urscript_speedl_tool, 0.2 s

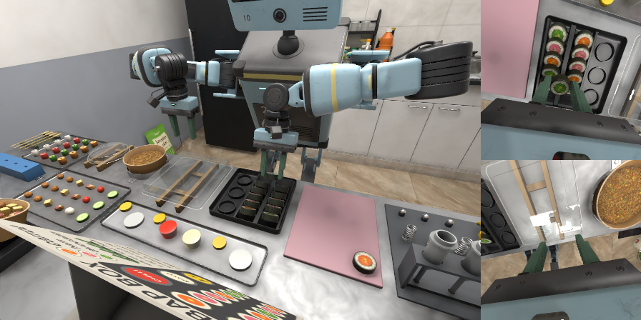R -198 320 670, 0 100 -1, -92 0 40, 56. L 72 382 519, -10 96 -25, -92 1 39, 38. Base. Camera 1273, -3 54 84, 100 5 0

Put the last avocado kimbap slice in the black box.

speedl(in_tool([0.000, 0.000, 0.000, 0.00, 0.00, 0.00]), a=5) # right
rq_move(126) # right
speedl(in_tool([-0.142, 0.109, -0.047, -0.02, 0.49, 0.00]), a=5) # left
rq_move(171) # left
set_base([0.000, 0.000, 0.00])
